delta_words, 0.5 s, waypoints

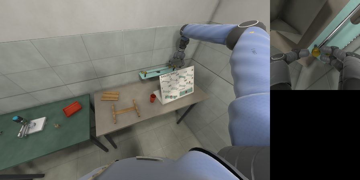R 450 572 883, -1 100 0, -84 -1 54, 31, tips 0 -28 159, 15 26 160, -15 26 160. Base. Camera 781, 0 74 68, 100 0 0

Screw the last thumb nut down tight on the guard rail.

R right 1 down 1 tipaway 0 close 11t500506500i500495500m500496500 B500500500
